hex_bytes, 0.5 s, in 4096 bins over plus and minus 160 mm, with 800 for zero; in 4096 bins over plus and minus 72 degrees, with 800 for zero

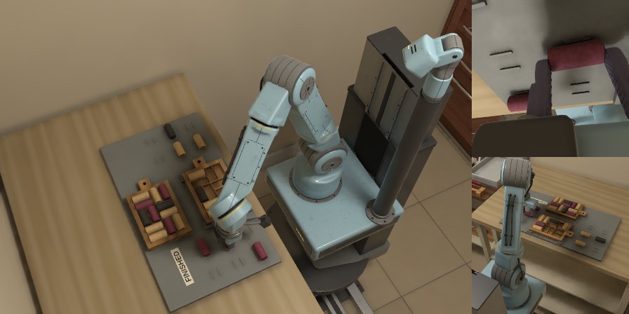R -11 1368 653, 0 100 0, -44 0 90, 47. Camera 1408, 0 83 56, 100 0 0

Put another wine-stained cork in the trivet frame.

7ED8236C18017FE8017A8
